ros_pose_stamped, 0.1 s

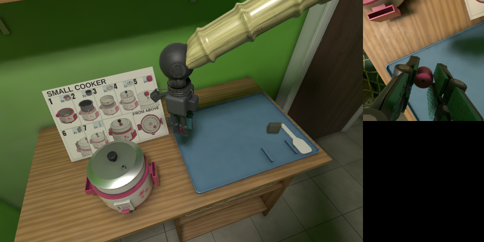R 647 -22 1046, -1 0 -100, 58 -82 -1, 23. Base. Camera 268 184 1531, 61 -32 -73, -52 -85 -6
pose: {position: {x: 0.6474, y: -0.0219, z: 1.0465}, orientation: {x: -0.953, y: -0.302, z: 0.005, w: 0.002}}
gripper: {position: 0.0234}
base: {forward: 0.0000, left: 0.0000, turn_left: 0.000}

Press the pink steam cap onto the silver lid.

pose: {position: {x: 0.6415, y: 0.0234, z: 1.0623}, orientation: {x: -0.952, y: -0.308, z: 0.003, w: 0.002}}
gripper: {position: 0.0002}
base: {forward: 0.0001, left: 0.0000, turn_left: 0.000}
